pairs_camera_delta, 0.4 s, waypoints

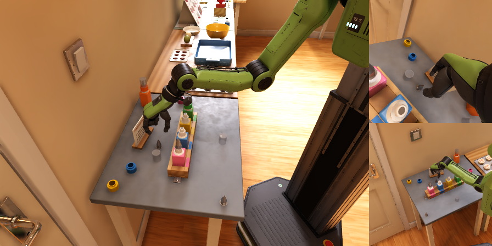R -97 27 846, 3 75 66, -99 13 -11, 27, tips 15 18 124, 15 76 126, 7 43 74, -10 40 66. Base. Camera 657, -2 -76 -65

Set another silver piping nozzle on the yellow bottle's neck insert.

position x=-2 y=+20 z=+19 rotation rx=-0.2 ry=-0.3 rz=+0.3 grip=-1 thumb thumb_x=+0 thumb_y=+0 thumb_z=+0 index index_x=+0 index_y=+0 index_z=+0 middle middle_x=+0 middle_y=+0 middle_z=+0 ring ring_x=+0 ring_y=+0 ring_z=+0
